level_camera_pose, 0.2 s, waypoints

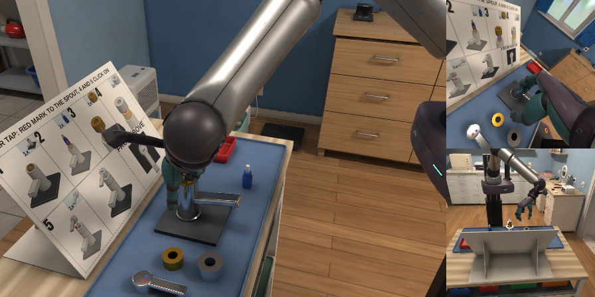R -89 446 528, -16 99 4, -5 -5 100, 50, tips 15 14 124, 23 79 125, 6 80 125, -10 41 66, -21 39 60. Base. Camera 614, 0 56 83, 100 0 0
R478612382484599504495495600050t500500500i500500500m500500500r500500500l500500500 B500500500

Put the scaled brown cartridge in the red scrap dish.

R480603393478597508516495599050
